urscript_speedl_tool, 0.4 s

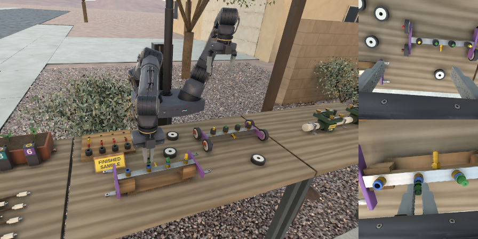R -87 507 617, 0 100 0, 93 0 36, 11. L 208 234 964, 0 100 0, 94 0 35, 110. Base. Camera 641, 3 47 88, 100 -6 0

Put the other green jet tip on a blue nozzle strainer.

speedl(in_tool([0.002, 0.000, 0.024, 0.00, 0.00, 0.00]), a=5) # right
rq_move(238) # right
speedl(in_tool([0.000, 0.000, 0.000, 0.00, 0.00, 0.00]), a=5) # left
rq_move(0) # left
set_base([0.000, 0.000, 0.000])
